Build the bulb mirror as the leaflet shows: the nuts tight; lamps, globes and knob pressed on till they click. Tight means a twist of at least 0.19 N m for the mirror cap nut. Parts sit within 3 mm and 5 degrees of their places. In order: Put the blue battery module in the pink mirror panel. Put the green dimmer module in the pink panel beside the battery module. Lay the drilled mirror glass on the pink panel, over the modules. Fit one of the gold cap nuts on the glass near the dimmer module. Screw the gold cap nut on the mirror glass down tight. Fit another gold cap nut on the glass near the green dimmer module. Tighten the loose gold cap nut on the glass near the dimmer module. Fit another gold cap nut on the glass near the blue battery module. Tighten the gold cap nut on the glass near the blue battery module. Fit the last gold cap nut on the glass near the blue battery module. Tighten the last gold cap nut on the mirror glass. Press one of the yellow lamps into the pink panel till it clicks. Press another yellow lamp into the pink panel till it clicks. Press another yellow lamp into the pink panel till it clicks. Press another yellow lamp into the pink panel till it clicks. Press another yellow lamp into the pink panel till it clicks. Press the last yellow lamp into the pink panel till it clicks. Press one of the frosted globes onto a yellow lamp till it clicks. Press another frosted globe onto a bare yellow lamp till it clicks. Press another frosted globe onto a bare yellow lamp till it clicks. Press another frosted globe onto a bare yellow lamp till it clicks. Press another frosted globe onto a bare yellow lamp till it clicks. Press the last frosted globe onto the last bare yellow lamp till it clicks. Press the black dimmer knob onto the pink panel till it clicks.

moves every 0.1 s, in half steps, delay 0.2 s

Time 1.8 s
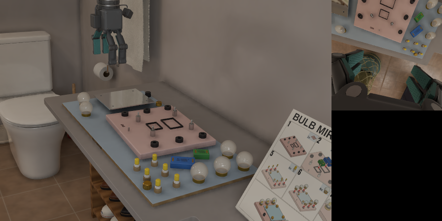C522 R457586548500600499548500412112e429506434

hold
R499500502
R499504504
R499510506499498504500e501492512
R498518509499498506500e499484521
R499526513498498509500e500480527
R499532515498498509500e502478534
R500538516498500511500e500472541
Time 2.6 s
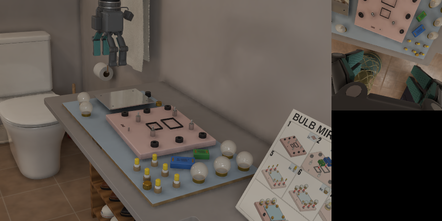C522 R457589550496600499549501413112e429503438

R502542516498500511500e497468548
R504546516498500511500e497466554
R508548515500502510500e496466561
R513550511500504510500e495464565
R518550508500504508500e492464570
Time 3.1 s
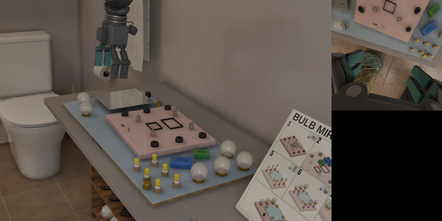C522 R457600554486599497549505413112e429495452

R522548505501506504500e489464573
R530546503502508501500e487466573
R534544498502508500500e485468576
R539540493501508496500e485470576
R545534489500510492500e483472576
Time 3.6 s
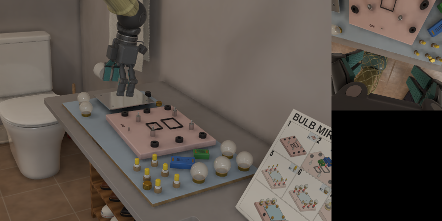C522 R464613555481598499544508410112e426486472

R546528487500510490500e481474575
R548522484500508490500e480480571
R550516484499508488500e481482566
R547512483499508486500e481484560
R545506481499506486500e482486556
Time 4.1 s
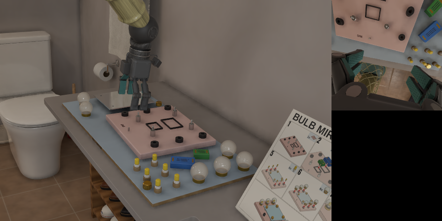C522 R476621551487599501537506407112e422480490

R539502482499504488500e483490547
R534500486498504490500e485492541
R526500490498504492500e489494531
R517500494499502494500e493496520
R509500494e495496512
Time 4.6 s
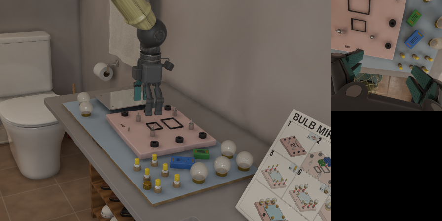C522 R486623547497600500533501406112e419478500

R501498498500500498500e495498505
R500498502
hold
hold
hold
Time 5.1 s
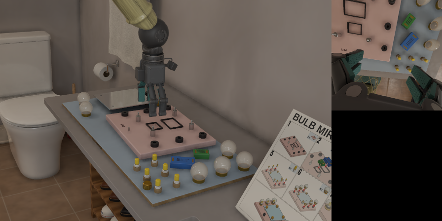C522 R489623546500600500532500405112e417478503

hold
R498500500
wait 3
R515514492500480500477
R531534482500458500500
R551554471500436500500
R561566465500420500500
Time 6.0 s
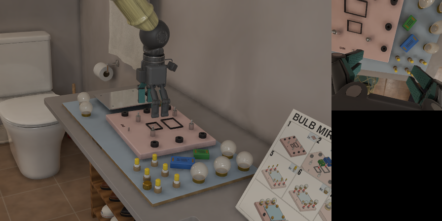C522 R491625545500600500541500409112e419479502

R567570463502412500500
R567572463501410498500
R563570464501414498500
R557564470500424498500
R537550481500452498500
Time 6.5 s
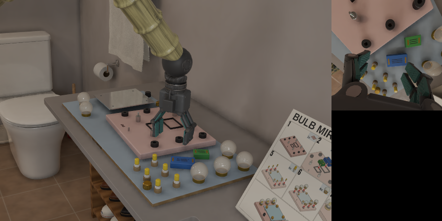C522 R509645535499600500595501470089e443502480

R517536492500478498500e523534484
R502516500500492498500e511516493
Re502502500
R498500500
hold
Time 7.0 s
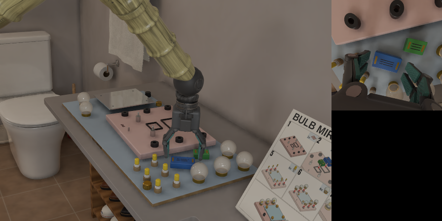C522 R514653532499600499600501494089e449511476

hold
R500498500
hold
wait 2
R499512502
R499524502
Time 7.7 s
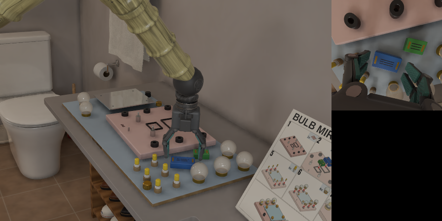C522 R514653532499600499600501494089e449511476

R500526500
R500520500
R498510500
hold
R500500500
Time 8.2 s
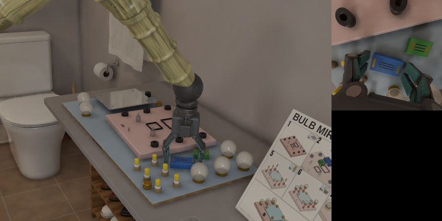C522 R514658532499600499600501493089e451514478

R500500500500498500477
hold
hold
hold
R500496502
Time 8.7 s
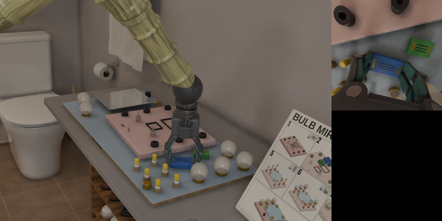C522 R514659532499600499600501494075e451514477

R499478502500502500500
R498456507500504500500
R496440519500510500500
R493442539500516500500
R492462560500526500500
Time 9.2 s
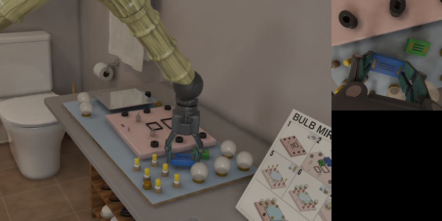C522 R514653533499600500600501492074e448510478

R491484574500534500500
R490496580500538500500
R490498580500538500500
R488498581500536500500e495498575
R488498581500538500500
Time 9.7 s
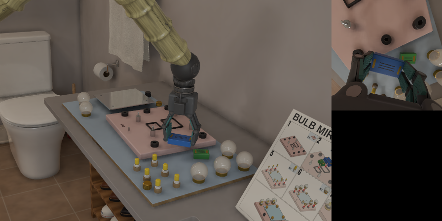C522 R512646548499600500595500468074e446505492

R490498580500538500500
R489498583502538500500
R488498581502538500500
R488500579500538500500
R490500580500536500500
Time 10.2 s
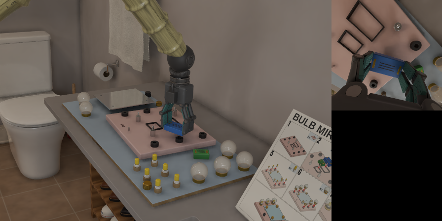C522 R509646572499600500575500434074e443505517

R490498580500536500500
R491498572500534500500
R492502560500528500500
R494512536502518500500
R498520517502508500500
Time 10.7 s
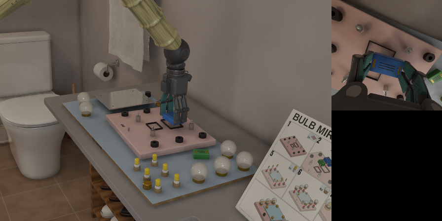C522 R507646592499600499549500413074e438508536

R499514504
hold
R498498500
hold
hold
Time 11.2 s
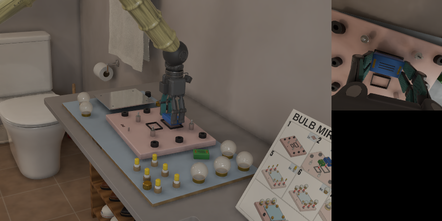C522 R507649596499600500544500410074e439510539

hold
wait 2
R500498500500502500500
hold
hold
R500504500
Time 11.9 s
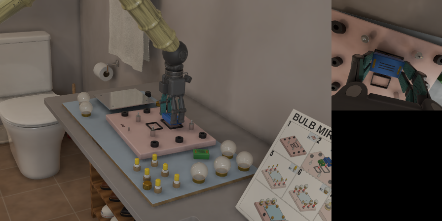C522 R507649596499600500544500410074e438510539

R502508500
R502514500
R500518500
R498512500
hold
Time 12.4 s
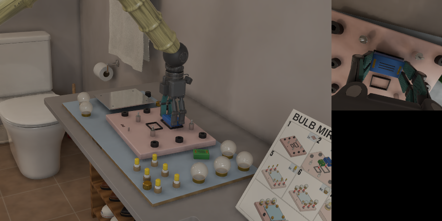C522 R507651596499600500544500410074e439511539

hold
R498508499
R498502499
R495502497
hold
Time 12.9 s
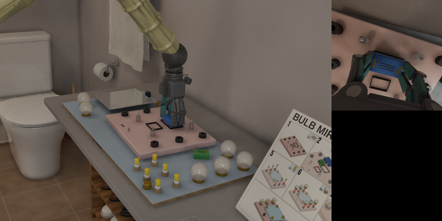C522 R507651596500600500544500410074e439511539

hold
hold
R498502500500502500500
R500506500
R500506500
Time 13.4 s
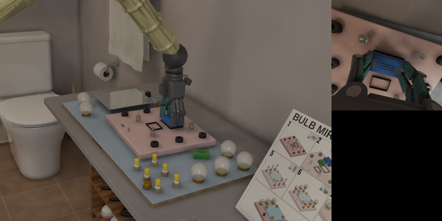C522 R507652596500600500544500410074e439511539

hold
hold
R500502500500500500512
hold
hold
hold
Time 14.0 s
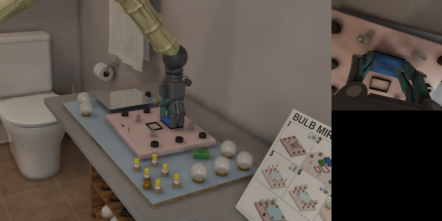C522 R507653596499600500543500410082e440512540

R498488499e498494492
R500470498500498498500e494482485
R505456488500492498500e494476475
R512452474500482500500e499474461
R521466452500470500500
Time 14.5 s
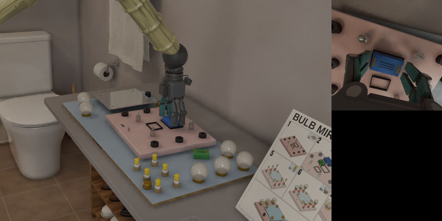C522 R507651596500600500544500410087e439511538

R534484428500456500500
R539502415500448500477
R542510410500444500500
R542512410500442500500
R540510410500442500500
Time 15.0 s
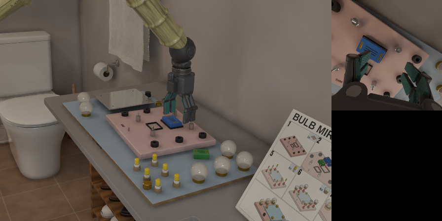C522 R515644579500600500573500432076e445508517

R542510410500444500500
R542510408500444498500
R538510417500448498500e521530415
R531510431498456500500e518530428
R523514451498468500500
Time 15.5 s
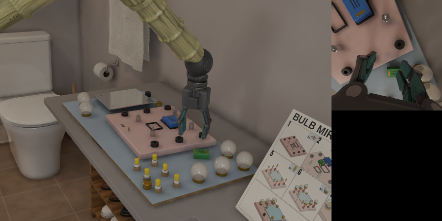C522 R526647554500600500598500479064e453515492

R512520474500484498500
R502520493500494498500
hold
hold
hold
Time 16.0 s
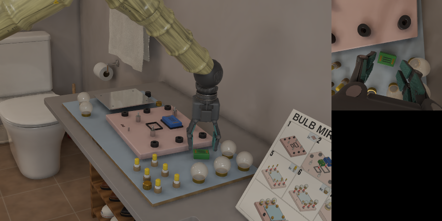C522 R530652545500600500600500499064e455520486

hold
hold
hold
hold
R499498502
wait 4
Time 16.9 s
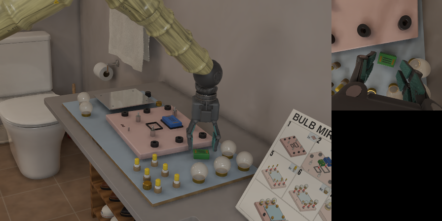C522 R530651546500600500600500499064e455520486

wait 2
R498512500500498500500
R498526499
R500530500500498502500
R500524500
R498512500
R498502500500500498477
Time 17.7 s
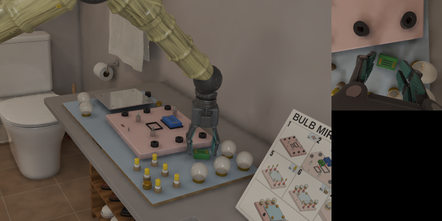C522 R530657546499600500600501500064e457523487

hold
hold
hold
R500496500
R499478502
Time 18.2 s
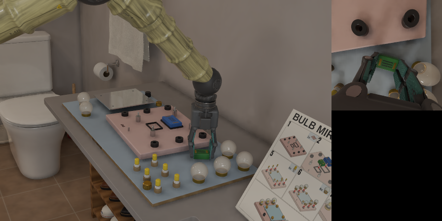C522 R530657546500600500600500500049e457523487

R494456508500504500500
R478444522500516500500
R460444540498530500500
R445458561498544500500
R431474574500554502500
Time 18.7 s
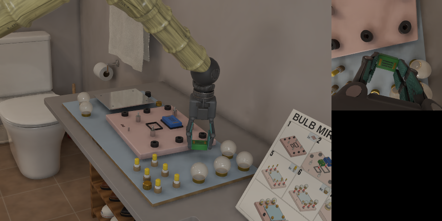C522 R525647550500600500599500488049e452515490

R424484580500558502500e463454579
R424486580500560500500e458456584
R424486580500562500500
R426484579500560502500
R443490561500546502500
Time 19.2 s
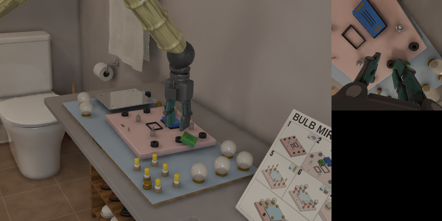C522 R506642570500600500579500439041e441501512

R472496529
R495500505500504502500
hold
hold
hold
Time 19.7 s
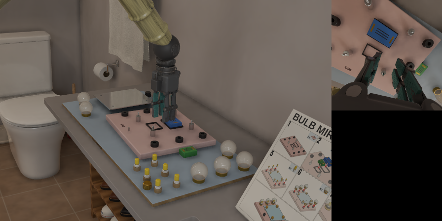C522 R499641578499600500565500424041e436498521

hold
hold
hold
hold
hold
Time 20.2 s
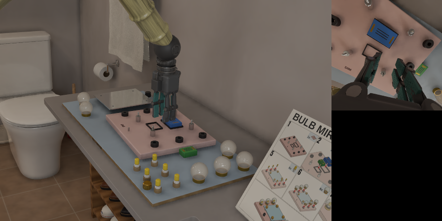C522 R499641578499600500565500424041e436498521

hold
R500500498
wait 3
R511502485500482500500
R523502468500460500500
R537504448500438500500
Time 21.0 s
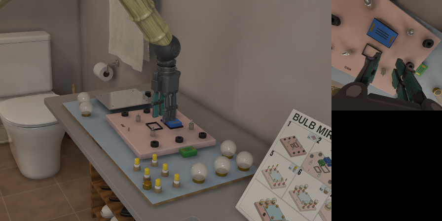C522 R500641577499600500569500428041e437498519

R544506436500422500523
R548506433500414498500
R549506431500410498500
R549506431500410500500
R547510431500414500500
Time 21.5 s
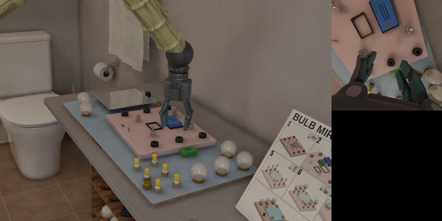C522 R511642561500600499599500490064e447507496

R540520445500430500500e527550424
R528532461500448500500
R516536480500470498500
R504532493500488498500
R498518500
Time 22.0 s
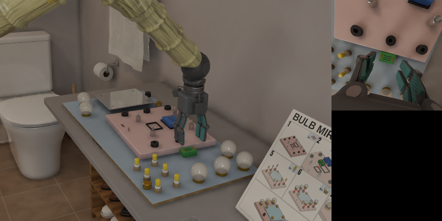C522 R521649548499600499589501546064e454519479

hold
hold
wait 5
R499498502
hold
hold
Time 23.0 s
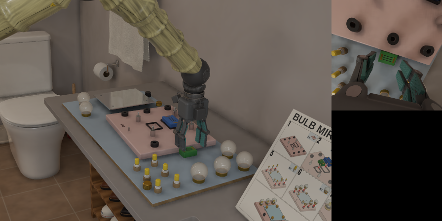C522 R521651548500600499589501546064e454520480

hold
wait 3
R500514500
R498528500
R498530500
R500522502
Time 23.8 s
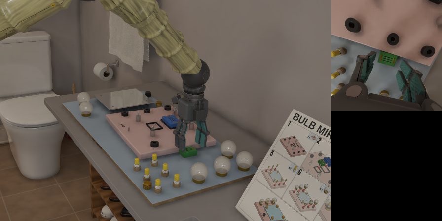C522 R520654548500600499589501546064e455521481

R500512500
R498504500500500500477
hold
hold
hold
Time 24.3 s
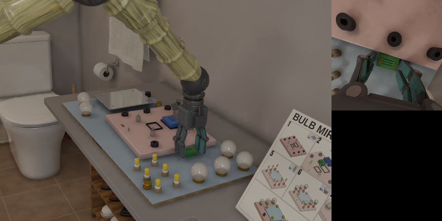C522 R520657548500600499589501546049e456523481

R500496500
R500476500
R498452500500502500500
R495426505500504500500
R492418510500510500500e474460488
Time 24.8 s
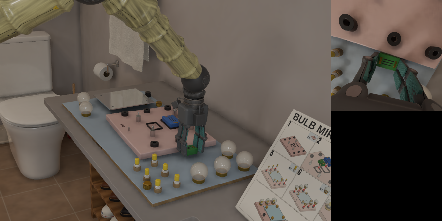C522 R521653548500600499589501546049e454520480

R479434525500528500500
R465462541500548500500
R453484561498566500500
R445494571498578500500
R441498572500582502500
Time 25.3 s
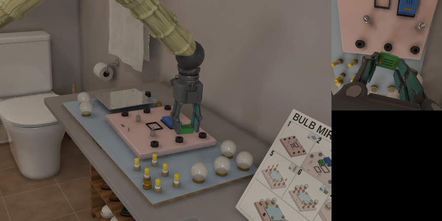C522 R514639556500600499599500513049e447508488

R441500572502582500500
R443500569500582500500e462464598
R441500572500584500500
R445500571500582500500
R446504566500576502500
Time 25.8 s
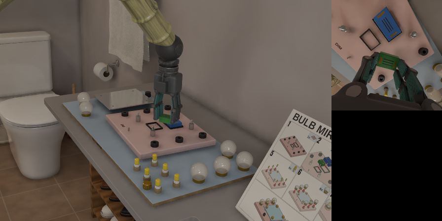C522 R498639575500600499580499440049e437497515

R459518551500558500500
R473534533500538500500
R487542515500520500500
R495538505500508500500
R498522500
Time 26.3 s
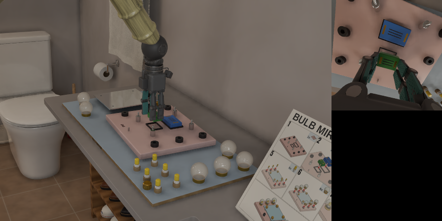C522 R489645587500600499545499410049e429497535

R500504500502500500500
hold
hold
R500500500
hold
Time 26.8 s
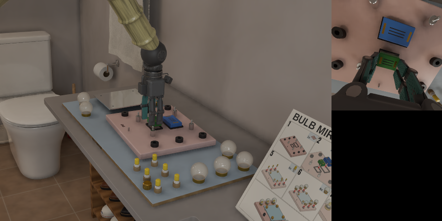C522 R489648587500600500544500410049e430498535

hold
R500500498
hold
R500500500
hold
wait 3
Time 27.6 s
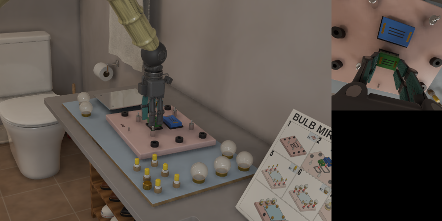C522 R489648587500600499544500410049e431498535

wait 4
R500502502
R499506504
R499512502
R500514500
R500510500
hold
hold
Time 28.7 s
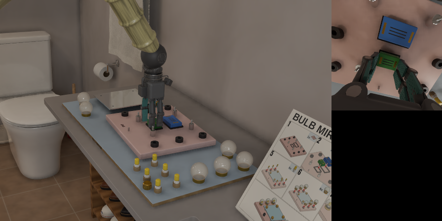C522 R489650587500600500544500410049e431500536

R500504500
hold
R500502498
hold
R502502500
hold
hold
R500502502
hold
hold
R498502500
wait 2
R498502499
hold
R500502498
hold
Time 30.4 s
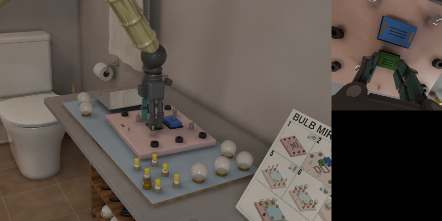C522 R489650587500600500544500410049e431499536

hold
hold
R500502500
R500504500
R500506500
hold
hold
R500504500
hold
R501502498
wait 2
R504502499
hold
R502502501
hold
R501502504
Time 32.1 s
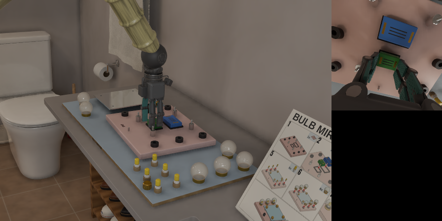C522 R489650587500600500544500410049e432500536

hold
R499502504
R499502502
R497502503
R496502501
R496502499
hold
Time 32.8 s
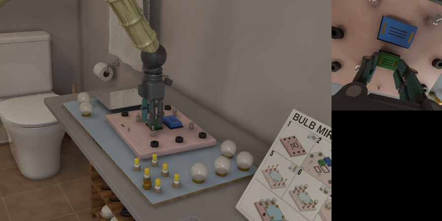C522 R489650588500600499544499410049e431500537

R498502499
R497502497
R499502496
hold
R501502498
R500502500
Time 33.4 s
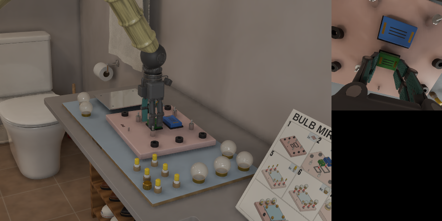C522 R489650587500600500544500410049e431499536

hold
R500504500
R500506500
hold
hold
R500504500
hold
hold
R501502498
R502502500
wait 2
R502502501
R500502502
hold
R499502502
hold
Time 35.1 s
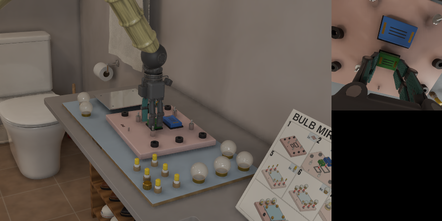C522 R489650587500600500544500410049e431500536

R498502500
hold
R498502499
R500502498
hold
hold
R500502500
hold
R500504500
R500506500
hold
hold
R500504500
hold
R501502498
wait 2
R504502499
R504502501
hold
